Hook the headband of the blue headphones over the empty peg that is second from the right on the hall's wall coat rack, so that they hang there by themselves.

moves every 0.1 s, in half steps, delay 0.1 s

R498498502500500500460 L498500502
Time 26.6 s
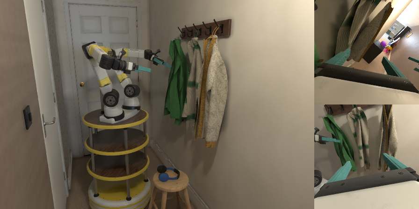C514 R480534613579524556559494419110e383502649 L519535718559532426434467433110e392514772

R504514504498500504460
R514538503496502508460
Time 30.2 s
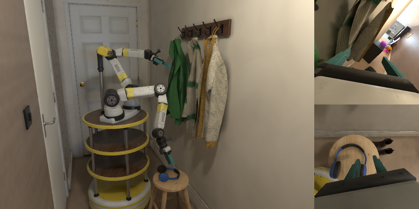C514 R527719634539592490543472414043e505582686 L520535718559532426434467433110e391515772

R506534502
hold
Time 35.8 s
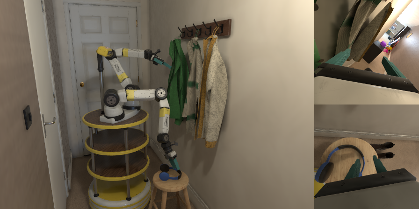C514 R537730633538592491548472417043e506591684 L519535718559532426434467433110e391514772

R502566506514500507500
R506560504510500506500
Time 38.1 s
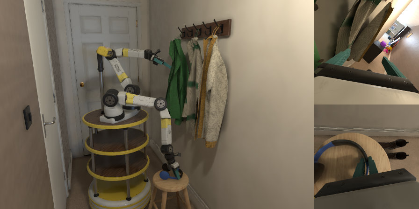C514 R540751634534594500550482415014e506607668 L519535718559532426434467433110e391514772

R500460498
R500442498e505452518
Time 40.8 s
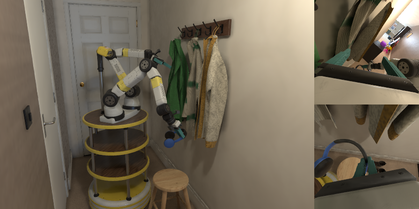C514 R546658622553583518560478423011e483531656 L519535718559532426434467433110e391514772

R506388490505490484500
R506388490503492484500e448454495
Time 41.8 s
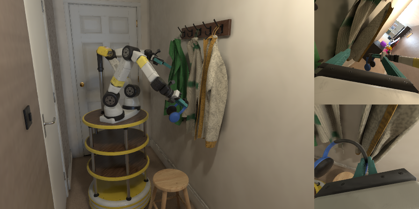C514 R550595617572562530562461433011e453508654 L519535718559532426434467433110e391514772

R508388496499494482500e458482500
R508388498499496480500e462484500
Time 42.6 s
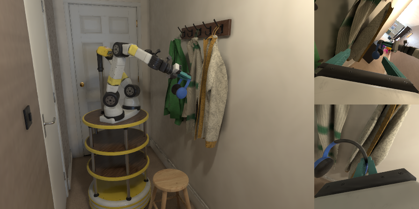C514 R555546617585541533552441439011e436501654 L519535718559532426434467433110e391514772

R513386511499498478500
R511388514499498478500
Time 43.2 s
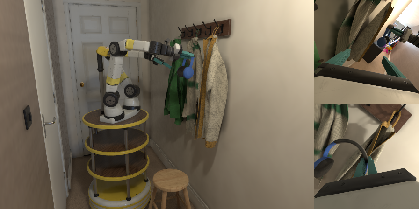C514 R560510621592520535538429441011e430500654 L519535718559532426434467433110e391514772

R507388526501496478500e508500508
R507388528503498478500
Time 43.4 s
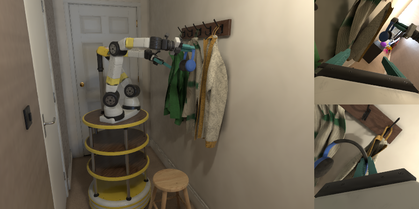C514 R561498624592512536533426441011e430499654 L519535718559532426434467433110e391514772

R510388532505498476500
R508390532505498476500
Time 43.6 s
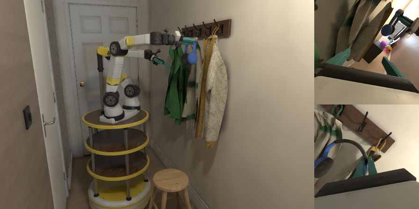C514 R562486627593504537527424441011e431499655 L519535718559532426434467433110e391514772

R508394534505496478500
R508398534505496480500
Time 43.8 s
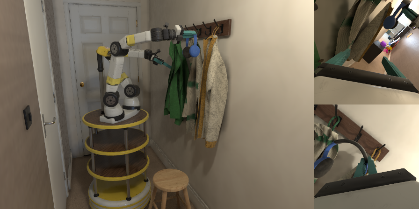C514 R563474630592495538521423440011e432500656 L519535718559532426434467433110e391514772

R510408532507496482500
R509428524505498486500
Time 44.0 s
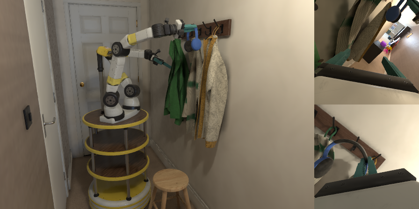C514 R564463634591488540517423439011e434500656 L519535718559532426434467433110e391514772

R509452518504498490500
R504472510
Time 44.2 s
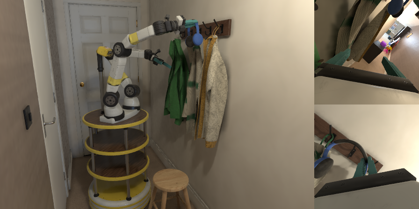C514 R566458636590485540515423438011e437501656 L519535718559532426434467433110e391514772

hold
hold
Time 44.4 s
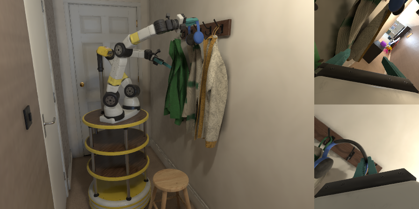C514 R567455637590482541513423437011e439502655 L519535718559532426434467433110e391514772

hold
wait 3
R494498502
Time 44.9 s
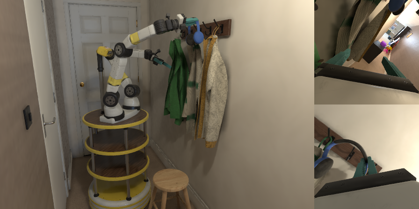C514 R567455637590482541513423437011e439502655 L519535718559532426434467433110e391514772

hold
hold
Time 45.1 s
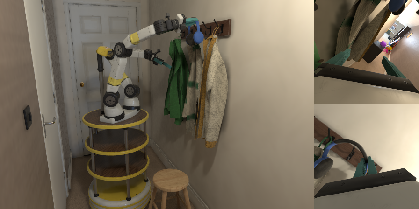C514 R566455637590482540513423437011e439502656 L519535718559532426434467433110e391514772

hold
R519498511500506500500
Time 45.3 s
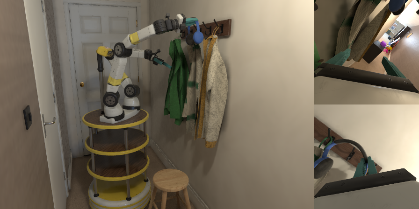C514 R566455637590482540513423437011e438502656 L519535718559532426434467433110e391514772

R539498520500510500500
R551500528500512500500e533508522
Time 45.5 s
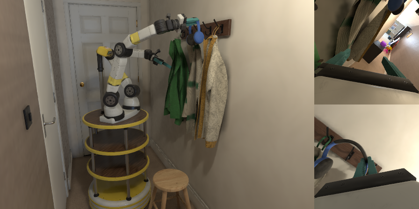C514 R569455638591483538512423437011e439502656 L519535718559532426434467433110e391514772

R551498524500512500500
R551498522500508500500
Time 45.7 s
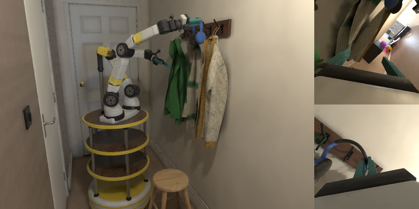C514 R575455641592483534509423437011e442502658 L519535718559532426434467433110e391514772

R545498518
R543500516
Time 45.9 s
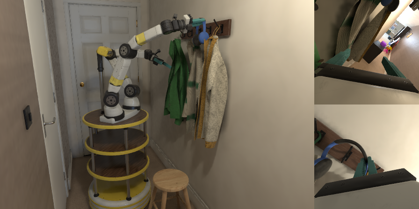C514 R581455643593484532508423437011e447504660 L519535718559532426434467433110e391514772

R543498514
R539498514500498502500
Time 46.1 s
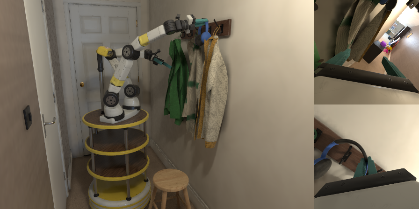C514 R586455645593484532508422437011e452506660 L519535718559532426434467433110e391514772

R535500514498498504500
R529508515498498506500
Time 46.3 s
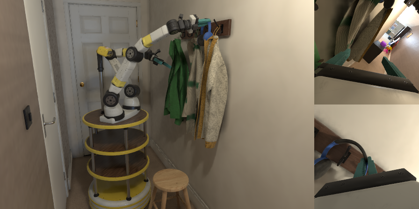C514 R591455647593485533510422438011e458510659 L520535718559532426434467433110e391514772

R523516515500498508500
R513522513500496508500
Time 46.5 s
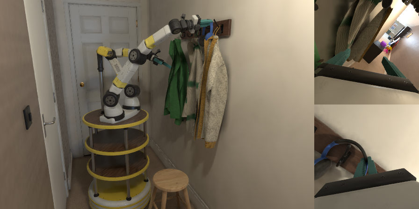C514 R594457648593488534512422438011e464514657 L520535718559532426434467433110e391515772

R507528512498496508500
R502530510498498508500
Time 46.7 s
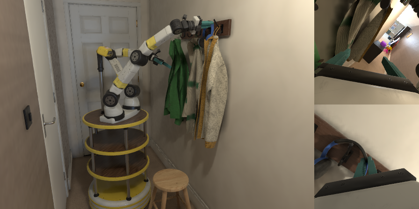C514 R596460650593491535516422439011e467516656 L519535718559532426434467433110e391515772

R500530510498498508500
R498526510498498508500
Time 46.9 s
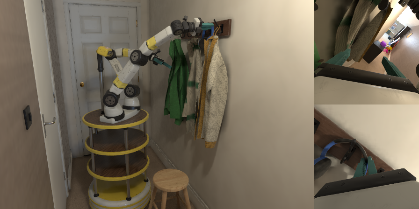C514 R596463650593494536519423439011e467516657 L519535718559532426434467433110e391515772

R498522508498498506500
R498512504
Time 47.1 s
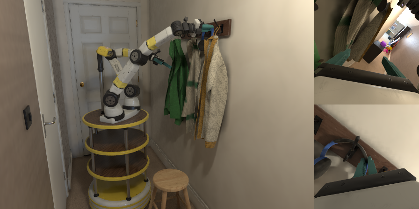C514 R597466652593497537521423440011e466515658 L519535718559532426434467433110e391515772

R496502502
hold
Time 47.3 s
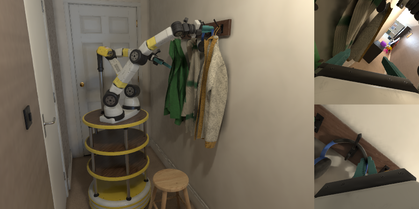C514 R597467652593498537522423441011e466515658 L519535718559532426434467433110e391514772

hold
R496500500500500500527
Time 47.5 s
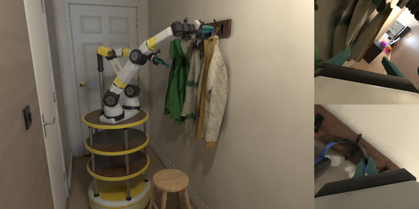C514 R597467652593498537522423441011e466515658 L519535718559532426434467433110e391514772

hold
R496498500
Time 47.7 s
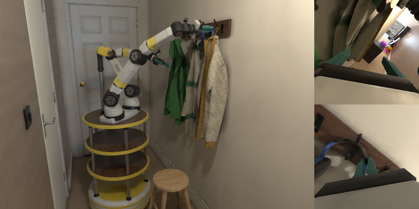C514 R597467652593498537522422441011e466515658 L519535718559532426434467433110e391514772

hold
hold
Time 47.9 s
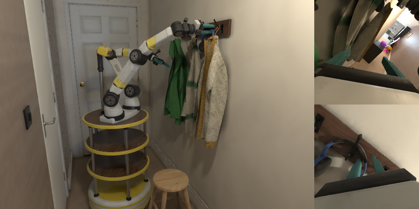C514 R597467652593498537522423441037e466515658 L519535718559532426434467433110e391514772

hold
R494500498
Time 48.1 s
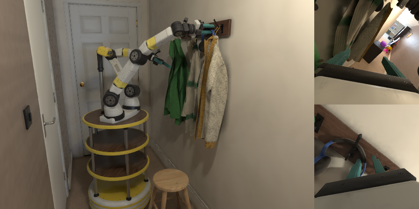C514 R597467652593498537522423441038e466515658 L519535718559532426434467433110e391514772

R482498495
R465498488
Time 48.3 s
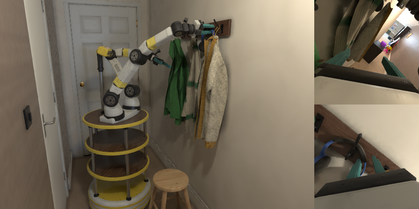C514 R597467652593498537522423441038e465515658 L519535718559532426434467433110e391514772

R441498481
R423502474e423454514
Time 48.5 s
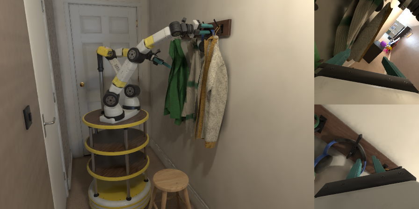C514 R594467650593498537522423441038e461512659 L520535718559532426434467433110e391514772

R407506476
R399514483
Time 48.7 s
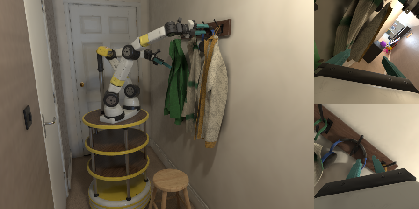C514 R583468647593498537522423440038e452506661 L519535718559532426434467433110e391514772

R395522491
R398528499
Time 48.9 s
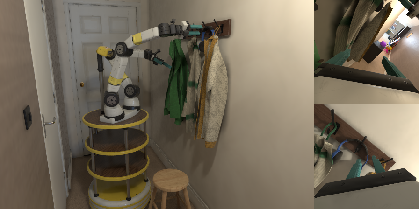C514 R572470645593497537521423440038e440501661 L519535718559532426434467433110e391514772

R406530503
R414528504
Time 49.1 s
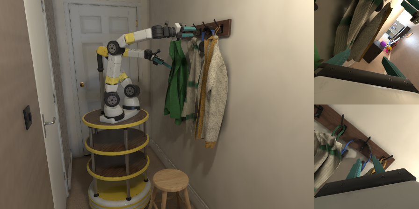C514 R561473645593497537521423440038e426498660 L519535718559532426434467433110e391514772

R432522503
R450514504
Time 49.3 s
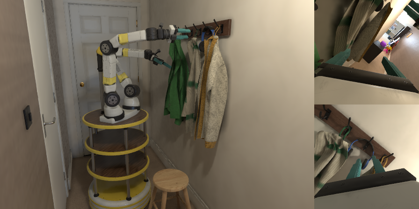C514 R553476646593497537521423440038e414497657 L519535718559532426434467433110e391514772

R474508503
hold
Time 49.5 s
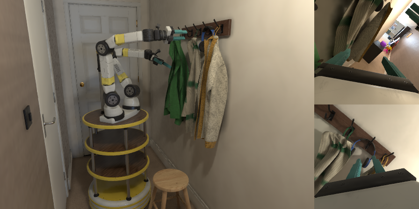C514 R549477646593498537522423440038e407497655 L519535718559532426434467433110e391514772

hold
hold
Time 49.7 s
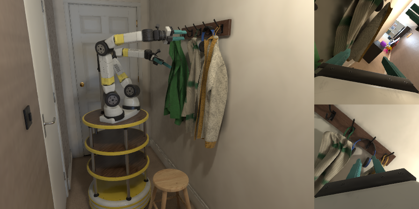C514 R549477646593498537522423441038e406497654 L519535718559532426434467433110e391514772

hold
hold
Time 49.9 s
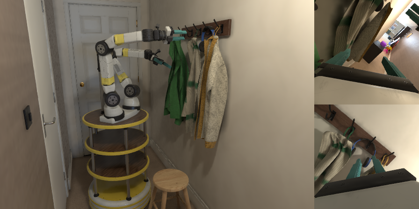C514 R549477646593498537522423441038e406497654 L519535718559532426434467433110e391514772

hold
hold
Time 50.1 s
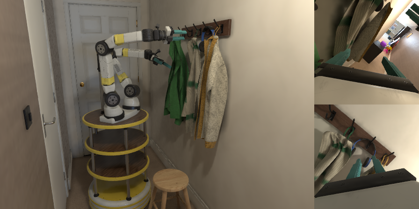C514 R549477646593498537522423441038e406497654 L519535718559532426434467433110e391514772

hold
hold
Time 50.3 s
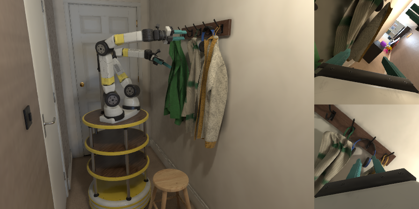C514 R549477646593498537522423441038e406497654 L519535718559532426434467433110e391514772

hold
hold
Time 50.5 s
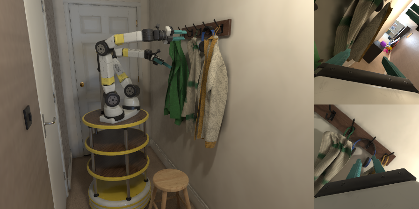C514 R549477646593498537522423441038e406497654 L519535718559532426434467433110e391514772

done
